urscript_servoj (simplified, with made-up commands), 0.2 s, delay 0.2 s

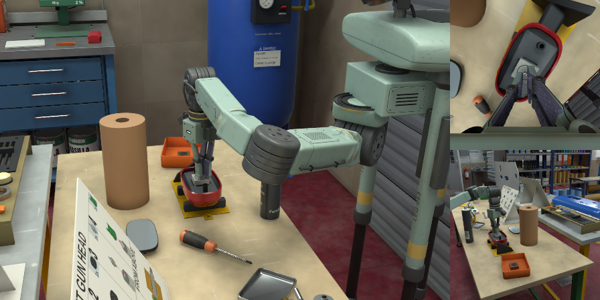R joints -41 101 75 121 73 97 -24, 594 -145 98, 0 0 -100, -86 -52 0, 7. Torso joints 620. Base. Camera 805 1086 690, -20 -90 -39, -98 21 1
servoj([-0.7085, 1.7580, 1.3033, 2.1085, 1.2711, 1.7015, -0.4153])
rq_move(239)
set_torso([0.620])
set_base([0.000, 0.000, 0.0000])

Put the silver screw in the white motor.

servoj([-0.7038, 1.7483, 1.3015, 2.0949, 1.2787, 1.7130, 0.3501])
rq_move(242)
set_base([0.000, 0.000, -0.0002])
